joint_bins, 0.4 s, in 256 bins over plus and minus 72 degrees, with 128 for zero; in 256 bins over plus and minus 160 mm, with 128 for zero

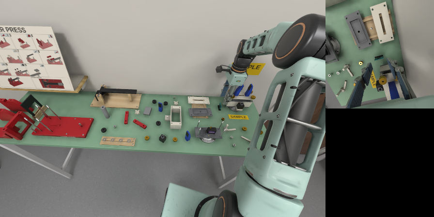R joints 8 44 10 78 -9 59 81, 615 -22 93, -1 0 -100, 98 22 -1, 52. Torso joints 371. Base. Camera -6 157 653, 61 18 -77, 29 -96 0

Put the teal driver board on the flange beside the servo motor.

128 130 128 128 128 127 128 96 128 128 128 128
